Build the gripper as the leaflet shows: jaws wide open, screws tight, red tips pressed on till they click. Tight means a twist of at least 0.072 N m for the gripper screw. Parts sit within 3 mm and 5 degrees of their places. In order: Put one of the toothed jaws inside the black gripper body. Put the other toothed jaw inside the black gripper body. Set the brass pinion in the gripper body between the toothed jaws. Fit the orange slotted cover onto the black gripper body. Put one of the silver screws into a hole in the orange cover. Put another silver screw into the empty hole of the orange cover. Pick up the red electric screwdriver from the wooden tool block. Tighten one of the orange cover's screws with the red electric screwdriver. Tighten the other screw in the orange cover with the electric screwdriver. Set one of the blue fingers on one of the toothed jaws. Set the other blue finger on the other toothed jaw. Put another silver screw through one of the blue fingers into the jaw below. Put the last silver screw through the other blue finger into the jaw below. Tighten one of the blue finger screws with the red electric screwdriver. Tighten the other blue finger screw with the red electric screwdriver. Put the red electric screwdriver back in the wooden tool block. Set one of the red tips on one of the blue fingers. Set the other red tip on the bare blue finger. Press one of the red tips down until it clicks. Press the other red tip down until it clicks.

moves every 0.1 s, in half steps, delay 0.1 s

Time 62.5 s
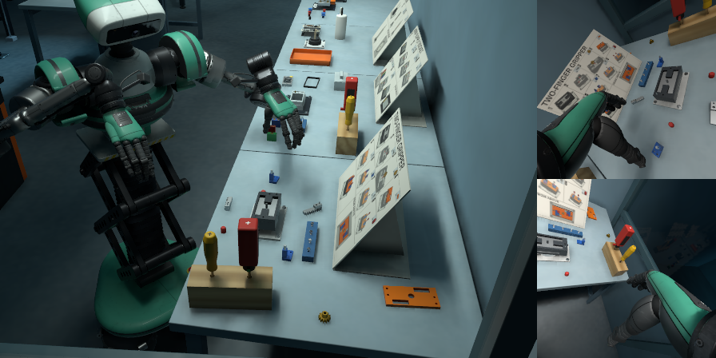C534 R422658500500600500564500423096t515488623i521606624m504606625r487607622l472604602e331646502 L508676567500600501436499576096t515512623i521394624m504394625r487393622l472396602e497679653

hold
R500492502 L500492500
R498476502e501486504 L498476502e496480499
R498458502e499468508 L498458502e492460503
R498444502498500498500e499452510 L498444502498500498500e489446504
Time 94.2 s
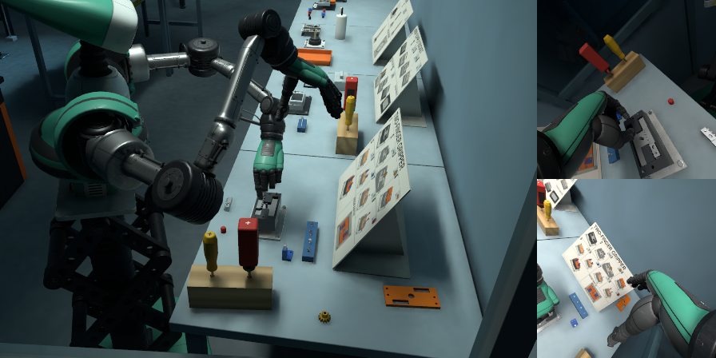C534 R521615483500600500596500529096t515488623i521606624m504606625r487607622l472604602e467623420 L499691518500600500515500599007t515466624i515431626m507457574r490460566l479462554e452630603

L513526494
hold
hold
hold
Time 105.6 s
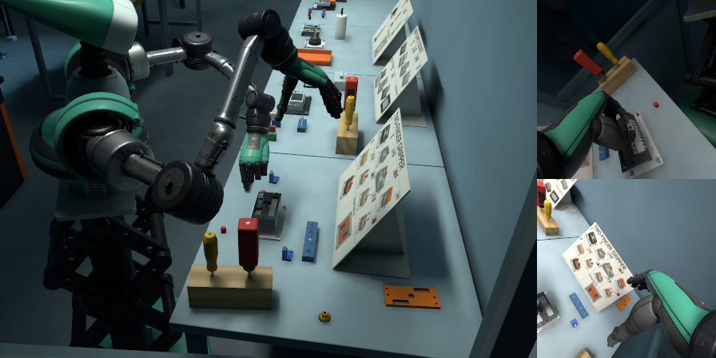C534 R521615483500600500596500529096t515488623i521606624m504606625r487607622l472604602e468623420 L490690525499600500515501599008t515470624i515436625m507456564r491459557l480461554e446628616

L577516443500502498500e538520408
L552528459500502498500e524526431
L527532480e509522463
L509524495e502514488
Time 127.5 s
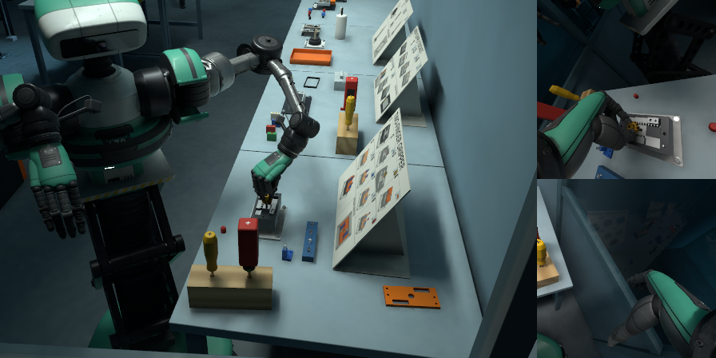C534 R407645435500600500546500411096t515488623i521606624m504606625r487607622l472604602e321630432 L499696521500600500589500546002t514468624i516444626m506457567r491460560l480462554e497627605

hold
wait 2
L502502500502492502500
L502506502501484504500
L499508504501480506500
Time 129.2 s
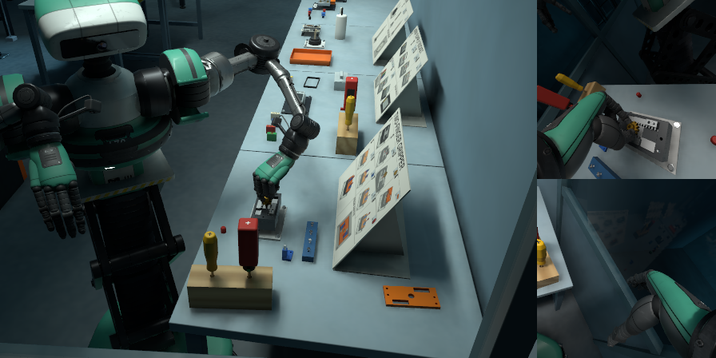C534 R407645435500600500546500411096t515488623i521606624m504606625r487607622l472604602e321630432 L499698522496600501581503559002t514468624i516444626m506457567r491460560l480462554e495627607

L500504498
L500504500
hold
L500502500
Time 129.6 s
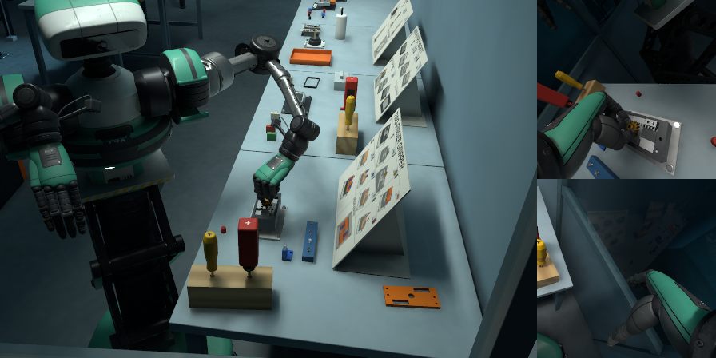C534 R407645435500600500546500411096t515488623i521606624m504606625r487607622l472604602e321630432 L499699522496600502580502560002t514468624i516444626m506457567r491460560l480462554e496627607

hold
hold
hold
L500502500
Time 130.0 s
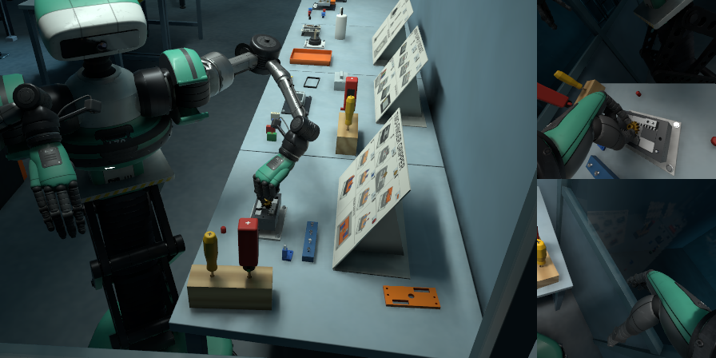C534 R407645435500600500546500411096t515488623i521606624m504606625r487607622l472604602e321630432 L499699522496600502580502560002t514468624i516444626m506457567r491460560l480462554e496627607

L500506500
L500510500
L500510500
L498510500
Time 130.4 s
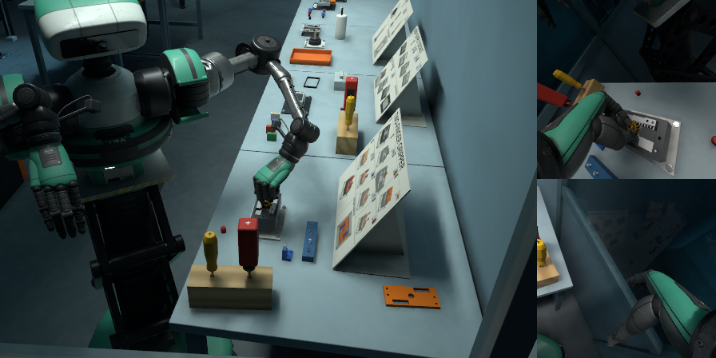C534 R407645435500600500546500411096t515488623i521606624m504606625r487607622l472604602e321630432 L500700522496600502580502560002t515468624i516445625m506457567r491460560l480462554e496627606

L498508500
hold
L500502500
Ll499500500
hold
Lt501493498
hold
Lt500495499i501508497
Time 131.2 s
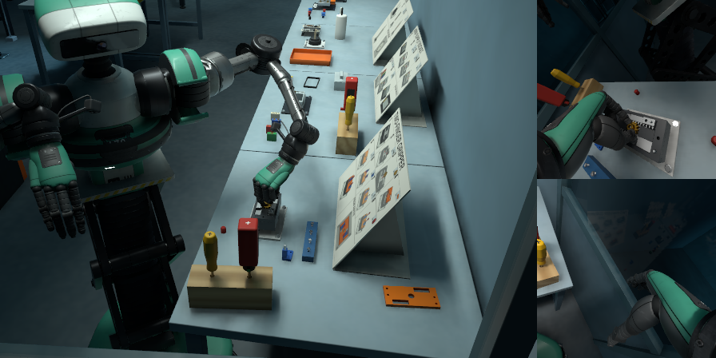C534 R407645435500600500546500411096t515488623i521606624m504606625r487607622l472604602e321630432 L499702522496600502580502560003t514468624i516445625m506457567r491460560l479462554e496627606

Lt500498499i500502499
Lt501500500i500499500
Lt500501500i500498500
Lt500502500i500498500
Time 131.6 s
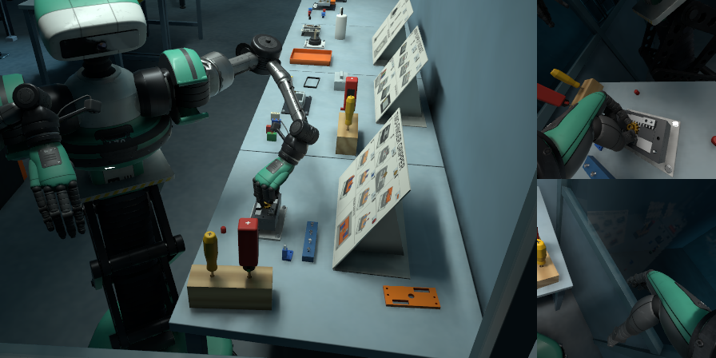C534 R407645435500600500546500411096t515488623i521606624m504606625r487607622l472604602e321630432 L499702522496600502580502560004t514469624i516444625m506457567r491460560l479462554e496627606

Lt500503500i500497500
Lt500506500i499493500m500500501r500500501l500500501
Lt500506501i498490500m500500502r500500503l500499503
Lt501506501i499490500
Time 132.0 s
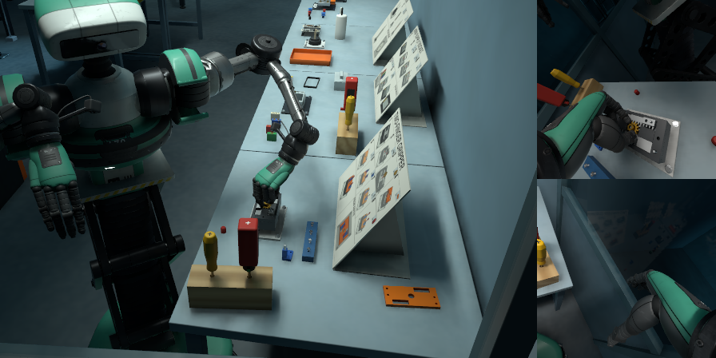C534 R407645435500600500546500411096t515488623i521606624m504606625r487607622l472604602e321630432 L499702522496600502580502560009t514472624i516440625m506457568r491460560l479462555e496627606

Lt501505501i499493500m500500502r499499503l500499503
Lt501505501i500499500m500500502r499500503l501500502
Li500502500m500500502r500500502
Li500503500m500500502r500500502l500500501
Lm500500502
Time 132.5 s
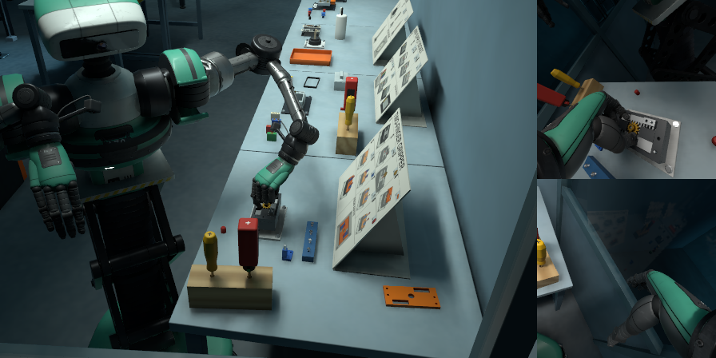C534 R407645435500600500546500411096t515488623i521606624m504606625r487607622l472604602e321630432 L499702522496600502580502560015t515475624i515433625m506457571r490460565l479462559e496627606

Lm500500502
L502500500t501509500i500496500m500500502
L502484500t501516499i500490500m500500502
L502468498500498500500t501518499i500489500
L504464488500488500500t500506500
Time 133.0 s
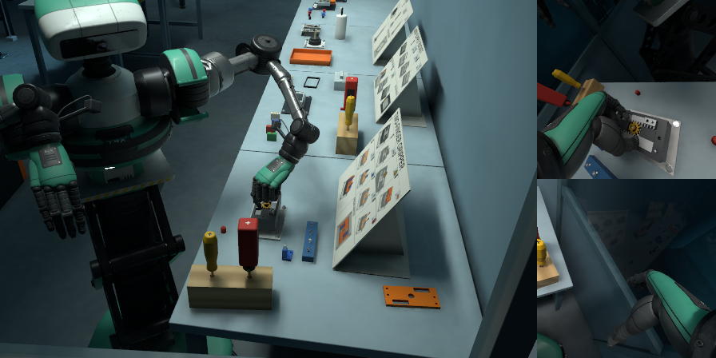C534 R407645435500600500546500411096t515488623i521606624m504606625r487607622l472604602e321630432 L500700522496600502580502560028t516486624i515428625m507457574r490460566l478461559e496627606

L510468475500476498500t499496500
L515476464498466498500t499492500
L520482460498460498500t499494500
L520484458498458498500
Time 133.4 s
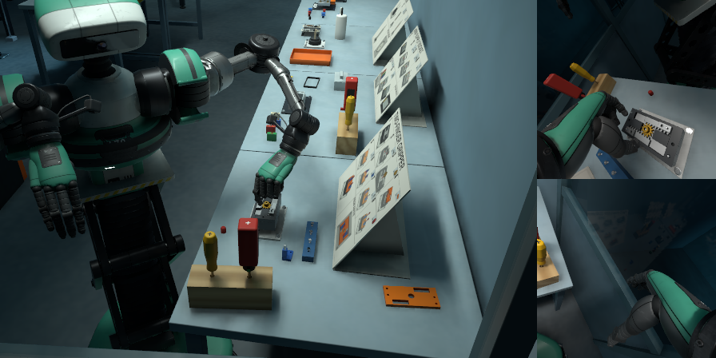C534 R407645435500600500546500411096t515488623i521606624m504606625r487607622l472604602e321630432 L502694516497600501568501573031t515485624i515423625m506457574r490460566l478461559e495627607

L520484458501458496500e505502497
L519484456499460496500
L519484456499460496500
L519486456498460498500
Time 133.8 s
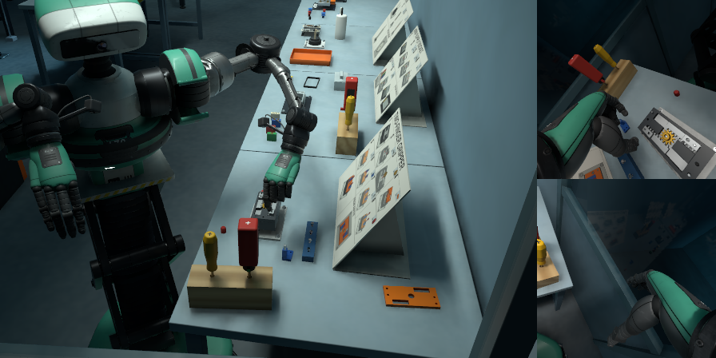C534 R407645435500600500546500411096t515488623i521606624m504606625r487607622l472604602e321630432 L506691508499600500544500590029t515484624i515423625m506457574r490460566l478461559e496627606

L521486457498458498500
L521484457499458496500
L518484458499458496500
L521486457499460496500
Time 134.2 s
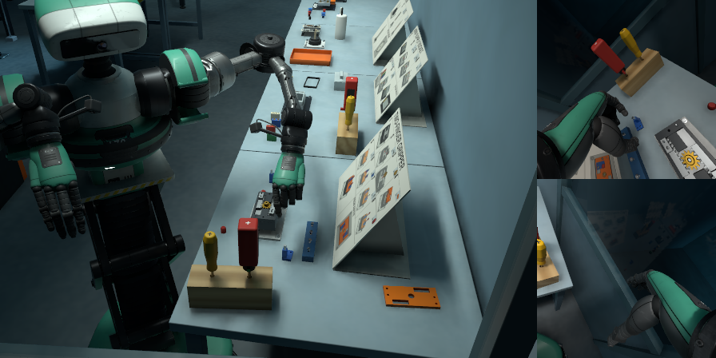C534 R407645435500600500546500411096t515488623i521606624m504606625r487607622l472604602e321630432 L511688499501600500516500599029t515484624i515423625m506457574r490460566l478461559e500625603

L525488453498460498500
L538494449500458498500
L549502444500458498500
L557508440500458498500
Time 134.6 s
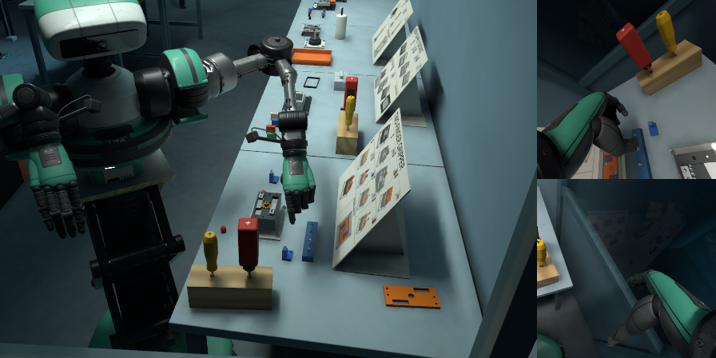C534 R407645435500600500546500411096t515488623i521606624m504606625r487607622l472604602e321630432 L517686489503600501487499599029t515484624i515423625m506457574r490460566l478461559e506625597

L562510436498458500500
L566510437498458500500
L566510437500458498500
L566512437500458498500
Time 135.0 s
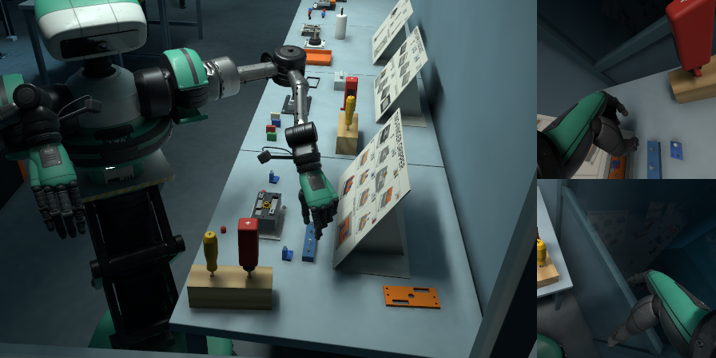C534 R407645435500600500546500411096t515488623i521606624m504606625r487607622l472604602e321630432 L530688476502600501460500591029t515484624i515423625m506457574r490460566l478461559e515627584

L564512435500458500500
L566512437500458500500
L566512437500458498500e520508416
L566512437500458498500e515508409
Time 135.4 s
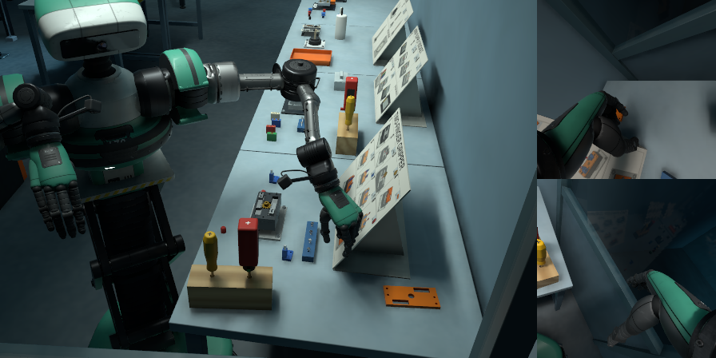C534 R407645435500600500546500411096t515488623i521606624m504606625r487607622l472604602e321630432 L543691463502600502435499576029t515484624i515422625m506457574r490460566l478461559e521631568

L566510437500458498500e510510406
L564514439500458500500e504512406
L565514441500458498500e496514404
L563516455500458498500e490512414
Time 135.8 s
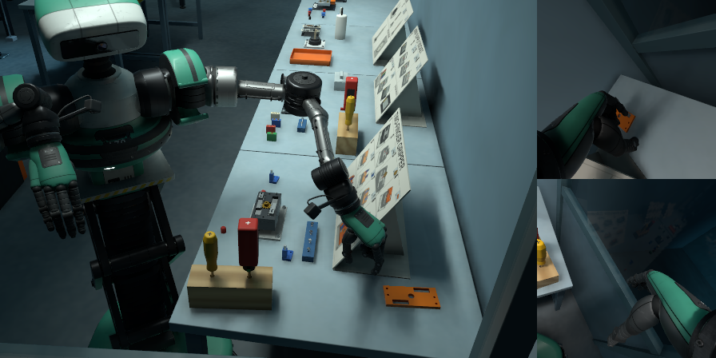C534 R407645435500600500546500411096t515488623i521606624m504606625r487607622l472604602e321630432 L556694450501600503416499554029t515484624i515422625m506457574r490460566l478461559e523633549

L561518472500458498500
L559522498498458498500
L557524514498458498500
L557524525498458500500
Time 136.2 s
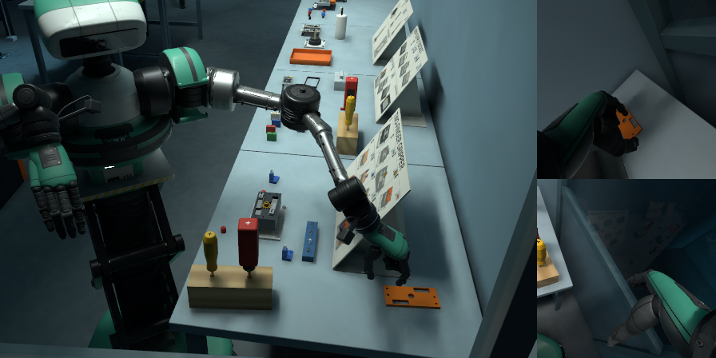C534 R407645435500600500546500411096t515488623i521606624m504606625r487607622l472604602e321629432 L569697446501600503404500527029t515484624i515422625m506457574r490460566l478461559e521636534

L555526526496458499500
L554526528496458497500
L549526525498462498500
L536532517500472498500
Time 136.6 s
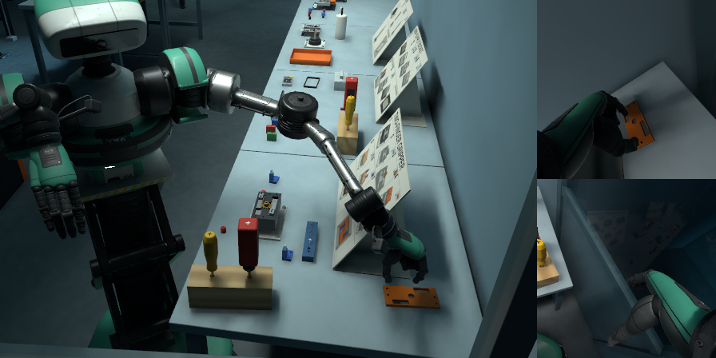C534 R407645435500600500546500411096t515488623i521606624m504606625r487607622l472604602e321629432 L580702451501600501400501498029t515484624i515422625m506457574r490460566l478461559e519638528

L521536511500482500500
L509524505
hold
hold
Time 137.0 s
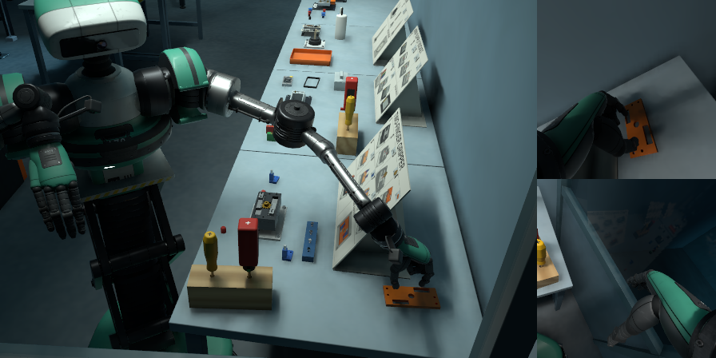C534 R407645435500600500546500411096t515488623i521606624m504606625r487607622l472604602e321629432 L584708453501600501401501487029t515484624i515422625m506457574r490460566l478461559e516642522

hold
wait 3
L500506500
L500516500
L502526500498500498500
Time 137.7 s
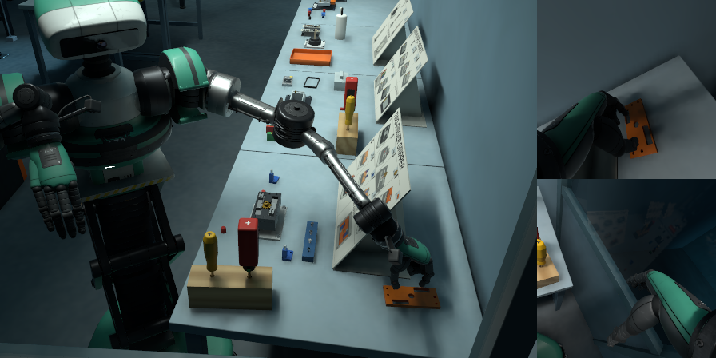C534 R407645435500600500546500411096t515488623i521606624m504606625r487607622l472604602e321629432 L584709453501600501401501487029t515484624i515422625m506457574r490460566l478461559e516642522

L502530500
L502528502
L502522502
L500512500
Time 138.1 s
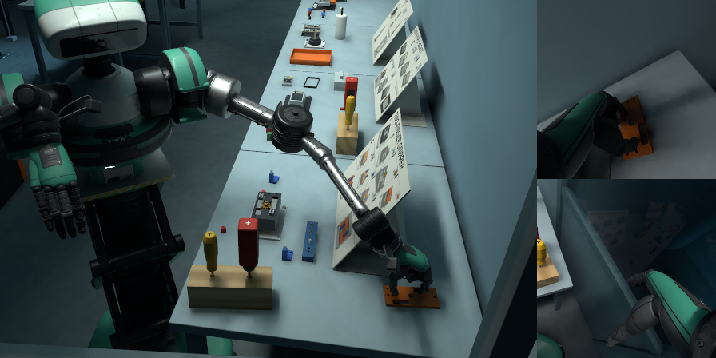C534 R407645435500600500546500411096t515488623i521606624m504606625r487607622l472604602e321629432 L584715454502600500401502487029t515484624i515422625m506457574r490460566l478461559e515644521

L500508500
hold
L500508500
hold
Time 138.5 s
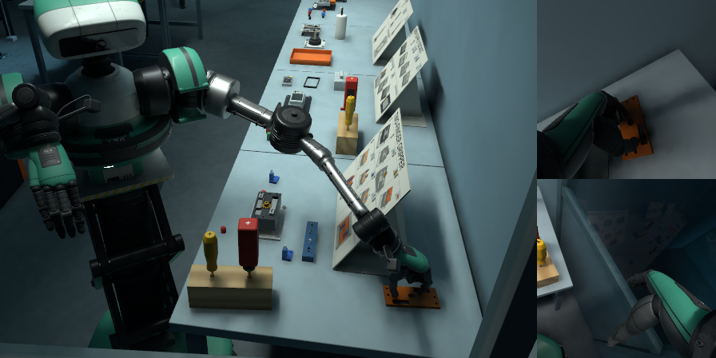C534 R407645435500600500546500411096t515488623i521606624m504606625r487607622l472604602e321629432 L585715453502600500401502487029t514483624i515422625m506457574r490460566l478461559e515645521

Lt501501501
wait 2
L494508499
L486508496
L475506490502498500500e504494503
L466506485t501504500
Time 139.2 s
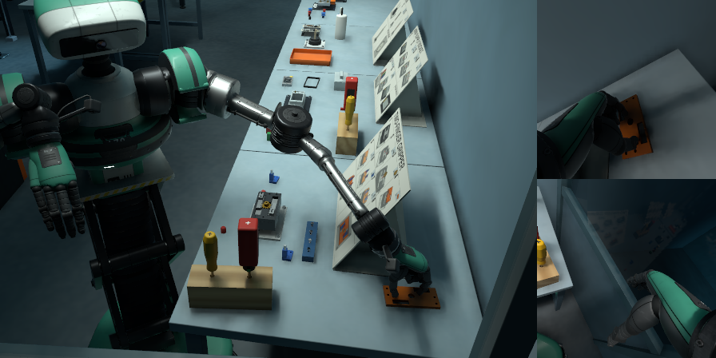C534 R407645435500600500546500411096t515488623i521606624m504606625r487607622l472604602e321629432 L584715453502600500401502487026t515481624i515422625m506457574r490460566l478461559e515645521

L456506483t501505500
L450504481500498498500t501506500
L446504480500496498500
L446502480t499500500i500502500
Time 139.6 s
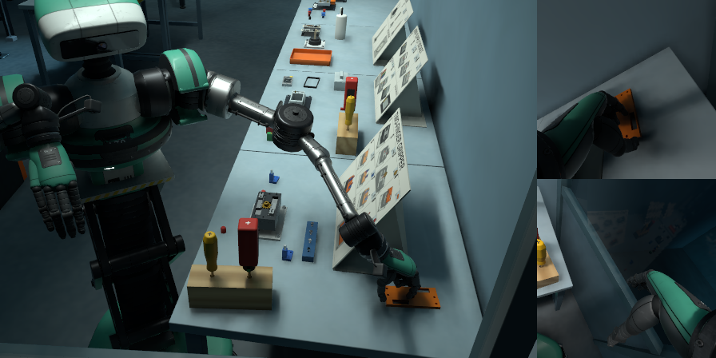C534 R407645435500600500546500411096t515488623i521606624m504606625r487607622l472604602e321630432 L576715450502600500401502486030t516484624i515421625m506457574r490460566l478461559e516644522

L446502480500498502500
L446500480500498502500
L446500480t500499500
L446500480502498500500
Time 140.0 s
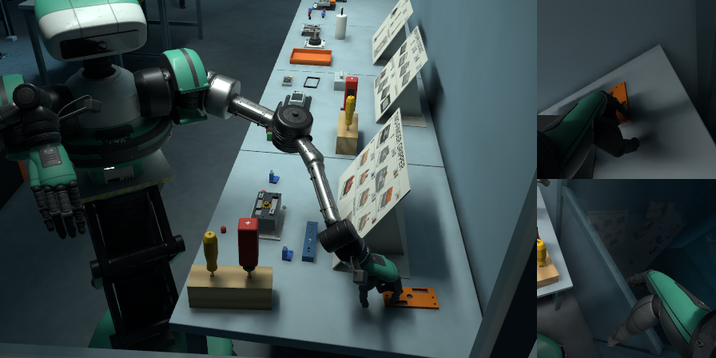C534 R407645435500600500546500411096t515488623i521606624m504606625r487607622l472604602e321630432 L565716446503600500401502484030t515485624i515422625m506457574r490460566l478461559e515645521

L448500480502496500500e490498482
L447500478e491496480
L448500480500498502500
L448502480500498502500
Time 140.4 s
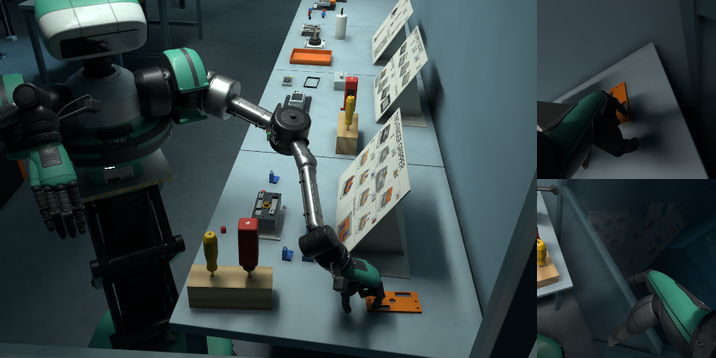C534 R407645435500600500546500411096t515488623i521606624m504606625r487607622l472604602e321629432 L554716442503600500402503482029t515484624i515422625m506457574r490460566l478461559e514644518

L454502483
L460502484500498500500
L471502490
L481502493i501502500
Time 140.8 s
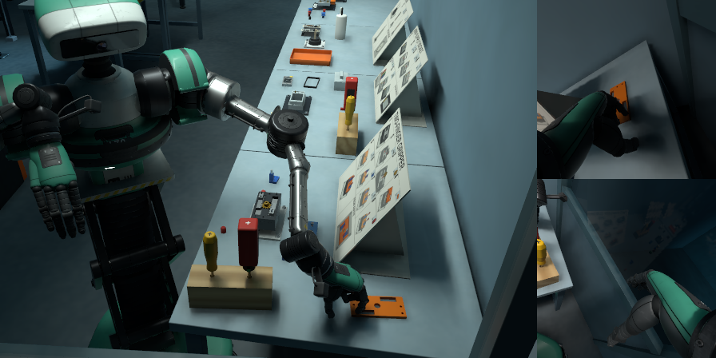C534 R407645435500600500546500411096t515488623i521606624m504606625r487607622l472604602e321630432 L545716438503600500402503481030t515484624i515422625m506457574r490460566l478461559e512645515

L490502497
Li501503500
hold
Li500504500
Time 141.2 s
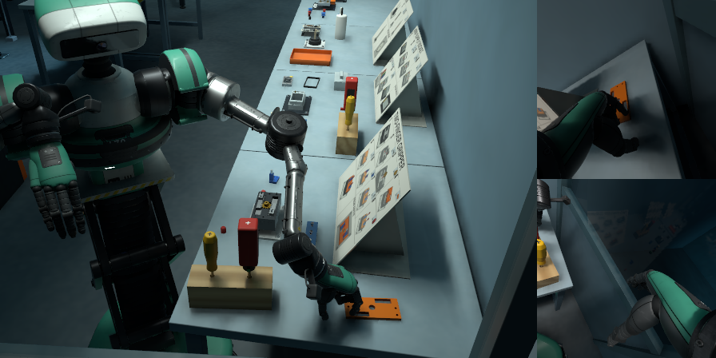C534 R407645435500600500546500411096t515488623i521606624m504606625r487607622l472604602e321630432 L542716437503600500402503480030t515484624i515422625m506457574r490460566l478461559e512646514

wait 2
L510492503502510502500
L521482507501518504500i500504500
L543482512499516504500i500501500
L556490516500508502500i500498500
